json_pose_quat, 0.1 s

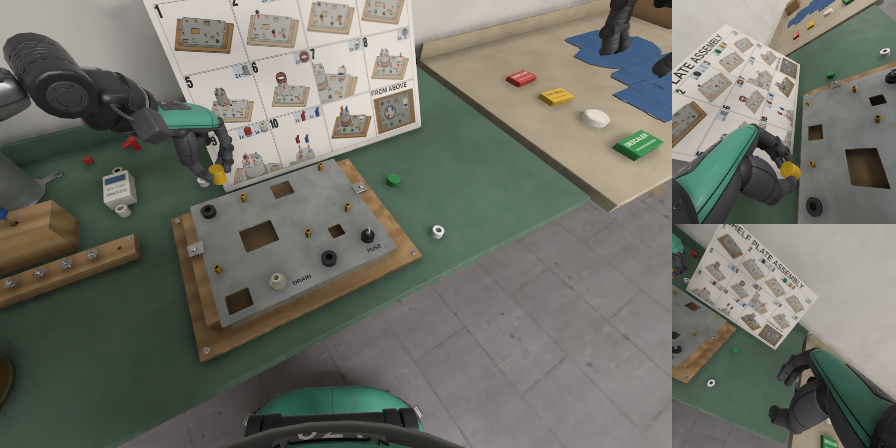R 436 -324 338, -1 -3 -100, 94 34 -2, 36, tips 15 21 125, 24 72 125, 7 72 125, -10 40 66, -21 39 59. L 495 184 133, 0 0 -100, -81 58 0, 16, tips 15 -29 124, 24 -60 126, 6 -60 125, -10 -43 56, -22 -42 51. Base. Head -2 47. Camera 138 -3 470, 57 -2 -82, -4 -100 0
{"right": {"position": [0.436, -0.324, 0.338], "rotation": [0.005, 0.574, 0.818, -0.016], "gripper": 0.036, "thumb": [0.015, 0.021, 0.125], "index": [0.024, 0.072, 0.125], "middle": [0.007, 0.072, 0.125], "ring": [-0.010, 0.040, 0.066], "little": [-0.021, 0.039, 0.059]}, "left": {"position": [0.495, 0.184, 0.133], "rotation": [0.002, -0.458, 0.889, 0.000], "gripper": 0.016, "thumb": [0.015, -0.029, 0.124], "index": [0.024, -0.060, 0.126], "middle": [0.006, -0.060, 0.125], "ring": [-0.010, -0.043, 0.056], "little": [-0.022, -0.042, 0.051]}, "base": [0.000, 0.000, 0.000], "head": [-0.036, 0.818]}

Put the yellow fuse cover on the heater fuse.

{"right": {"position": [0.436, -0.324, 0.339]}, "left": {"position": [0.478, 0.132, 0.134], "rotation": [0.000, -0.458, 0.889, 0.000], "gripper": 0.001, "thumb": [0.017, -0.043, 0.120], "index": [0.022, -0.049, 0.123], "middle": [0.006, -0.056, 0.123], "little": [-0.021, -0.041, 0.052]}}
